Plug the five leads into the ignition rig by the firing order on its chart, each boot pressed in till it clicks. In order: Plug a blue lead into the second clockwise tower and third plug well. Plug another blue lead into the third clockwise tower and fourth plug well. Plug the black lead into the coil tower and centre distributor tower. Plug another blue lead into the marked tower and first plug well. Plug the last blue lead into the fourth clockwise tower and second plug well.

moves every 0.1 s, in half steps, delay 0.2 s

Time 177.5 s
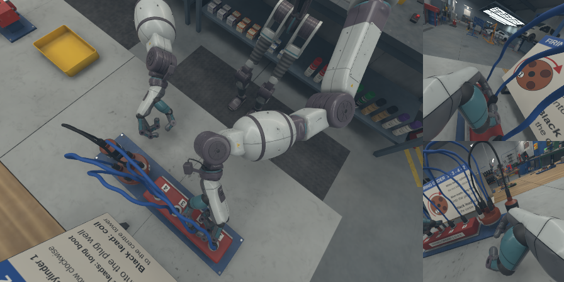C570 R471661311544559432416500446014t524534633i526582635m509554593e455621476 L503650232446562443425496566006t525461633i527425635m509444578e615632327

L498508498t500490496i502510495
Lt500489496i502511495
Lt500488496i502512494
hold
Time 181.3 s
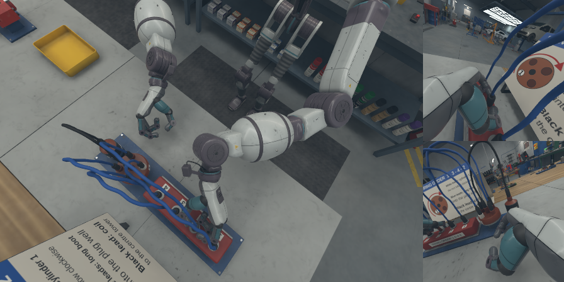C570 R471661311544559432416500446014t524534633i526582635m509554593e455621476 L503651231446562443425496566015t524467634i526418635m509446586e613633327

Le501492494
hold
hold
hold
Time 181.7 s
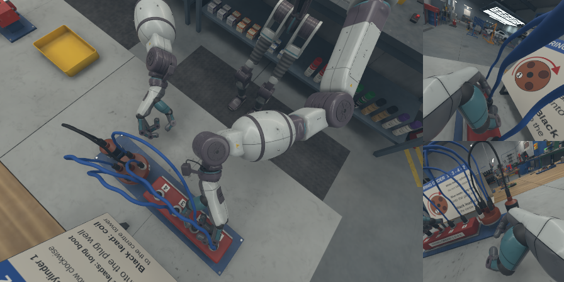C570 R471661311544559432416500446014t524534633i526582635m509554593e455621476 L502648231446562443425496566012t524465634i526419635m509445592e613631326

hold
hold
L500504500
hold
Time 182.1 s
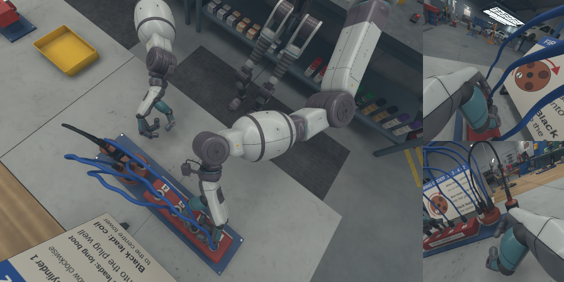C570 R471661311544559432416500446014t524534633i526582635m509554593e455621476 L502648231446562443425496566012t524465634i526419635m509445592e613631326

hold
hold
Li500502500
Lt500496500i501505500
